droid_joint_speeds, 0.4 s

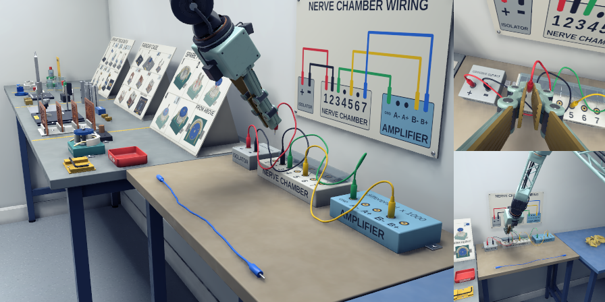R joints -24 49 104 42 -12 -26, 941 351 156, 60 11 -80, 12 -99 -5, 10. Torso joints 218. Camera 364 -687 405, 40 88 -27, 91 -41 -1

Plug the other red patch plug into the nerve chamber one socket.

[-0.10, 0.23, -0.08, 0.22, -0.29, 0.01, 1.00, 0.000]
